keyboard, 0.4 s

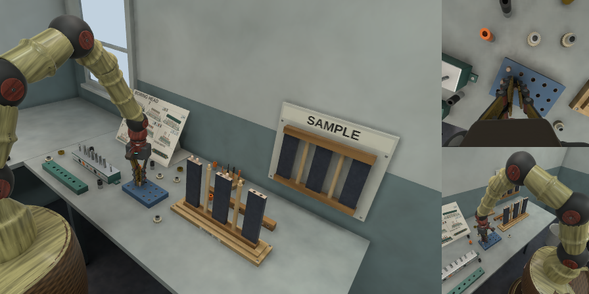R -283 764 1040, 0 100 0, 99 0 -17, 9. Base. Camera 812, 4 48 88, 100 -9 0

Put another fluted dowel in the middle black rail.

> d2 r26 s1 x2
